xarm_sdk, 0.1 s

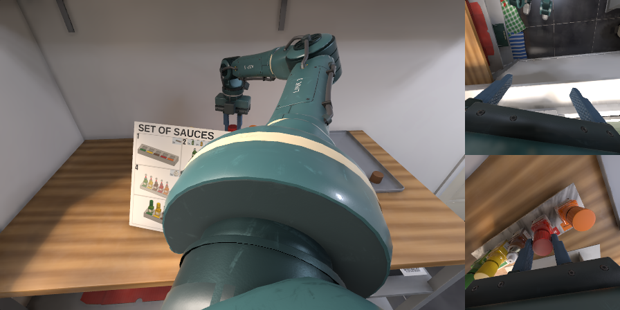R 215 -738 1020, 0 -1 -100, -100 4 0, 34. L 459 189 1254, 0 0 -100, 0 100 0, 110. Base. Head -76 36. Camera 51 -85 1398, 20 -78 -59, -97 -25 0
right.set_servo_cartesian([215.0, -737.9, 1019.7, -179.8, -0.4, -92.2])
right.set_gripper_position(259)
left.set_servo_cartesian([459.0, 188.6, 1254.0, -179.8, 0.0, 179.9])
left.set_gripper_position(850)
base.move(0.0, 0.0, 0.0)
head.move(-75.8, 36.2)

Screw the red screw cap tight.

right.set_servo_cartesian([215.1, -738.9, 1019.7, -179.4, -0.1, -122.7])
right.set_gripper_position(183)
left.set_servo_cartesian([459.0, 188.7, 1254.0, -179.8, 0.0, 179.9])
